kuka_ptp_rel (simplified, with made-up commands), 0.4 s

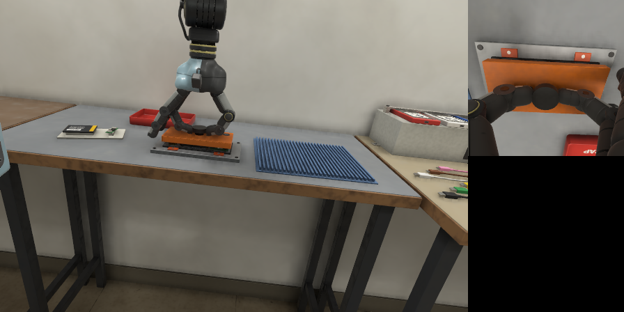R joints 67 39 38 116 140 -38 102, 528 -345 43, 0 0 -100, 25 97 0, 28, tips 0 -28 157, 30 105 171, 0 24 159, -30 105 171. Torso joints 475. Camera -128 -285 254, 90 -21 -37, -19 -98 10

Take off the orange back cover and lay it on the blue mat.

PTP_REL {A1 0.13, A2 -0.34, A3 0.26, A4 0.05, A5 0.30, A6 -0.24, A7 -0.14}
GRIP(13.9)
SET_index({index_x 0.0, index_y -4.8, index_z 1.8})
SET_middle({middle_x 0.0, middle_y -1.2, middle_z -1.3})
SET_ring({ring_x 0.0, ring_y -4.8, ring_z 1.8})
